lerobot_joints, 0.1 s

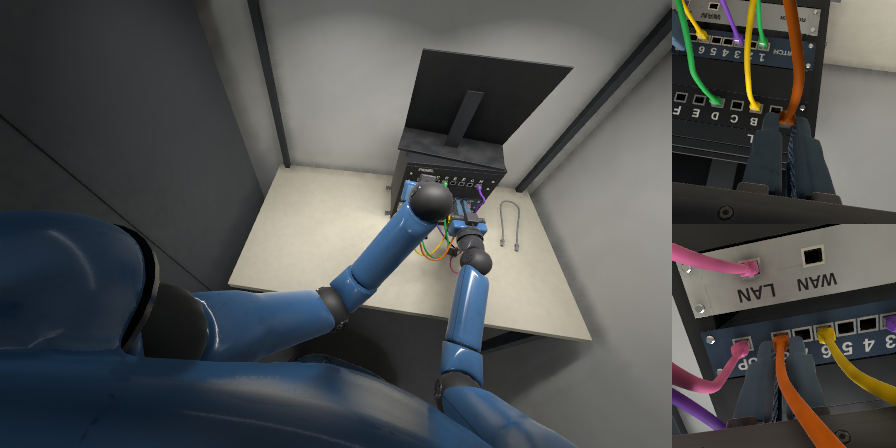R joints 3 9 93 35 -22 -35, 712 -205 144, 98 16 -10, -16 99 0, 11. L joints -37 29 110 -29 -94 25, 611 -50 264, 78 1 -63, -3 100 -1, 11. Torso joints 665. Base. Camera 103 23 741, 56 19 -81, 32 -95 0
{"right_j1.pos": 3.4, "right_j2.pos": 9.1, "right_j3.pos": 93.2, "right_j4.pos": 35.4, "right_j5.pos": -21.9, "right_j6.pos": -34.8, "right_grip.pos": 11, "left_j1.pos": -37.1, "left_j2.pos": 29.2, "left_j3.pos": 109.8, "left_j4.pos": -28.8, "left_j5.pos": -94.1, "left_j6.pos": 24.8, "left_grip.pos": 12, "t1.pos": 665.3, "forward.pos": 0.0, "left.pos": 0.0, "turn_left.pos": 0.0}

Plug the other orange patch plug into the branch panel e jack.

{"right_j1.pos": 3.4, "right_j2.pos": 8.7, "right_j3.pos": 93.6, "right_j4.pos": 34.9, "right_j5.pos": -22.0, "right_j6.pos": -34.3, "right_grip.pos": 6, "left_j1.pos": -37.2, "left_j2.pos": 29.2, "left_j3.pos": 110.0, "left_j4.pos": -28.9, "left_j5.pos": -94.2, "left_j6.pos": 24.7, "left_grip.pos": 6, "t1.pos": 665.3, "forward.pos": -0.3, "left.pos": 0.0, "turn_left.pos": 0.0}
